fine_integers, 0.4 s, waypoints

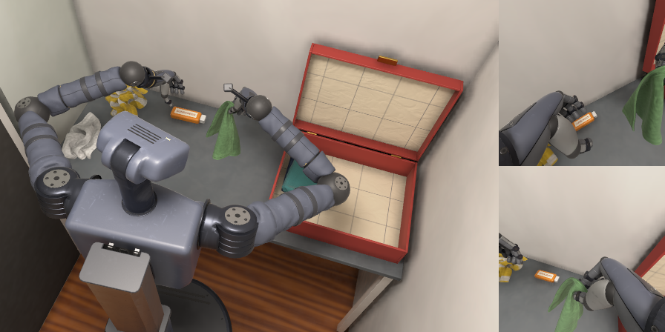R 563 -111 298, 5 48 -87, 100 -10 0, 0, tips 15 36 125, 21 51 126, 8 47 126, -12 47 122, -28 49 109. L 579 89 278, -3 -32 -95, -99 14 -1, 46, tips 11 -15 124, 25 -77 126, 2 -75 126, -12 -73 121, -28 -78 109. Base. Camera -425 -290 1484, 55 6 -83, 20 -98 7
56343,-11138,29823,-20403,-18476,-5310,0,1499,3649,12515,2115,5098,12585,762,4747,12563,-1212,4658,12204,-2805,4940,10949,57878,8891,27809,18874,-21836,3280,4606,1093,-1502,12385,2458,-7678,12594,234,-7538,12587,-1214,-7268,12132,-2814,-7830,10947,0,0,0

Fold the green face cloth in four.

55729,-10490,31292,-21838,-17174,-5602,0,1976,7183,10758,1901,2997,11583,475,3756,11980,-1212,4651,12204,-2796,4937,10949,56908,9681,27097,19351,-20101,4699,4838,1373,-1471,12379,2258,-7778,12594,308,-7874,12605,-1244,-7874,12167,-2765,-8016,10925,1,0,2
